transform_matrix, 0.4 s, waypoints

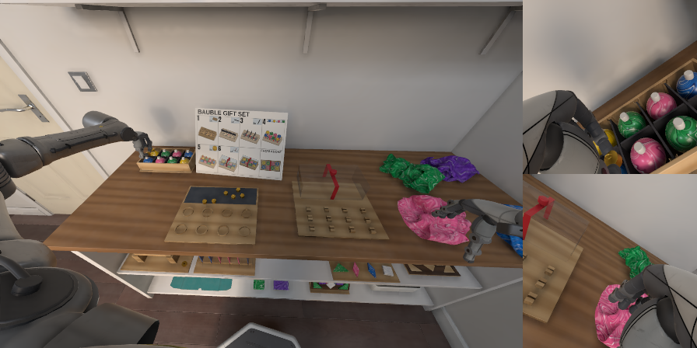R 477 -400 959, 0 0 -100, 100 0 0, 104, tips 9 -10 133, 25 112 135, 6 113 135, -11 113 131. L 656 700 893, 0 -1 -100, -97 -25 0, 4, tips 17 -37 122, 18 -65 123, 7 -49 68, -11 -46 60. Base. Head 14 42. Camera 135 21 1373, 72 18 -67, 24 -97 0
right matrix: 0.000 1.000 -0.002 0.477 1.000 0.000 -0.002 -0.400 -0.002 -0.002 -1.000 0.959; gripper: 0.104; thumb: 0.009 -0.010 0.133; index: 0.025 0.112 0.135; middle: 0.006 0.113 0.135; ring: -0.011 0.113 0.131
left matrix: 0.247 -0.969 0.002 0.656 -0.969 -0.247 -0.011 0.700 0.011 0.000 -1.000 0.893; gripper: 0.004; thumb: 0.017 -0.037 0.122; index: 0.018 -0.065 0.123; middle: 0.007 -0.049 0.068; ring: -0.011 -0.046 0.060
base: 0.000 0.000 0.000
head: 0.244 0.733

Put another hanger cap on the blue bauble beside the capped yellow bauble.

right matrix: 0.000 1.000 -0.003 0.478 1.000 0.000 -0.002 -0.400 -0.002 -0.003 -1.000 0.959
left matrix: 0.299 -0.954 0.002 0.659 -0.954 -0.299 -0.004 0.744 0.004 -0.001 -1.000 0.882; gripper: 0.000; thumb: 0.017 -0.043 0.120; index: 0.019 -0.059 0.120
